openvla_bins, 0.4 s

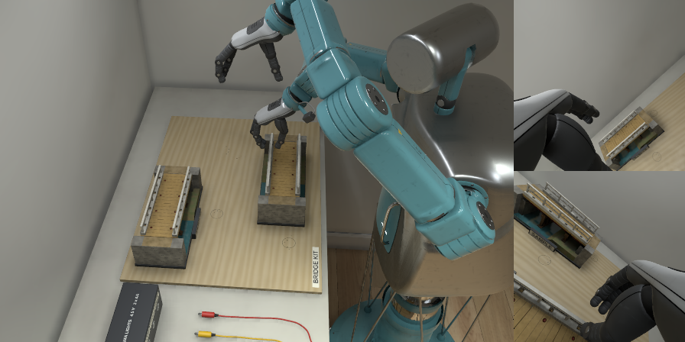R 35 -72 1393, 3 75 66, -98 -10 15, 24, tips 15 27 124, 21 66 126, 4 66 125. L -13 -202 1114, 0 73 69, 100 5 -6, 96, tips 15 12 123, 21 -106 124, 4 -106 125. Base. Camera 1909, 0 -73 -69

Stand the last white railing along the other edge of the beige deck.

131 82 130 128 128 128 64 128 128 128 128 128 128 128 128 128 128 128 128 128 128 128 255 128 128 128 128 128 128 128 128 128 128 128 128
